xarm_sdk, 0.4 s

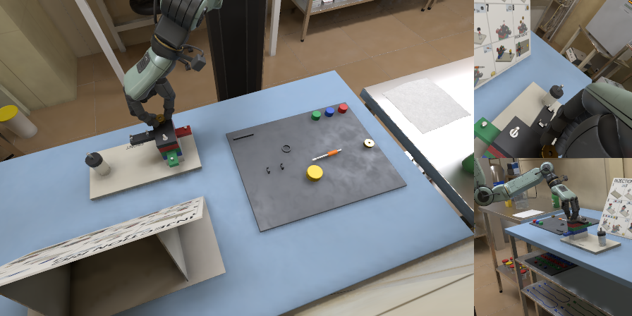R 570 -49 136, 1 1 -100, 55 -84 0, 15, tips 19 38 149, 31 71 150, 8 72 149, -14 52 67. Base. Camera 936 246 600, -51 -14 -85, -20 98 -4
arm.set_servo_cartesian([570.0, -48.5, 136.0, -180.0, -0.7, 33.3])
arm.set_gripper_position(109)
arm.move_thumb(18.5, 37.8, 148.8)
arm.move_index(30.6, 71.4, 150.0)
arm.move_middle(7.9, 72.0, 149.4)
arm.move_ring(-14.1, 51.7, 67.2)
base.move(0.0, 0.0, 0.0)

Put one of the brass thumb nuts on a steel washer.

arm.set_servo_cartesian([572.0, -48.3, 135.9, -179.9, 0.3, -4.9])
arm.set_gripper_position(0)
arm.move_thumb(22.5, 55.7, 143.6)
arm.move_index(29.3, 61.1, 146.4)
arm.move_middle(7.8, 64.5, 146.4)
arm.move_ring(-14.2, 51.8, 67.2)
